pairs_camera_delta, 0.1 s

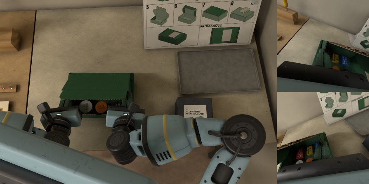R -35 15 902, 4 -65 76, 99 11 4, 2. L -234 16 906, -2 -65 76, 99 -12 -7, 2. Base. Camera 978, -1 -33 -94

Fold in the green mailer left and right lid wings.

R: position x=+0 y=+5 z=+7 rotation rx=+0.8 ry=-0.5 rz=+0.1 grip=-2 | L: position x=+2 y=+3 z=+4 rotation rx=+1.8 ry=-0.6 rz=+0.2 grip=-2 | base forward=+0 left=+0 turn_left=+0.0
